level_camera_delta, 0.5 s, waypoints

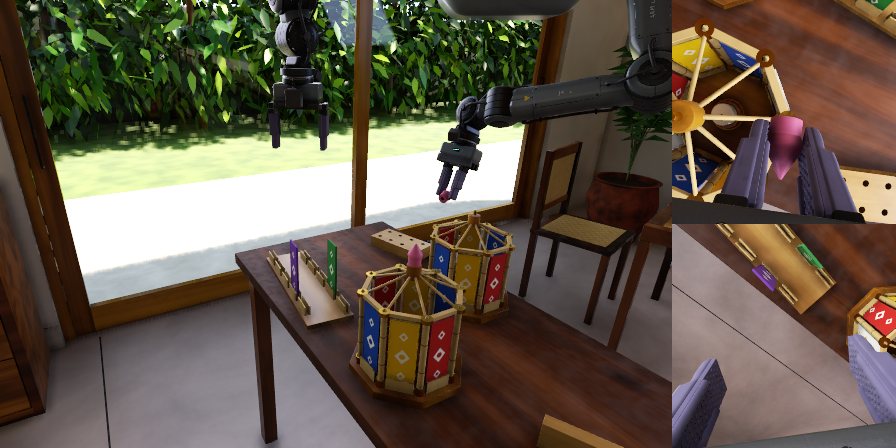R -77 182 908, 0 100 0, 98 0 -18, 94. L 285 331 1028, -29 92 -26, -68 -1 73, 25. Base. Camera 600, 0 38 93, 100 -1 0

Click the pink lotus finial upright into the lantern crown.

R500500500 L508492496514455490487
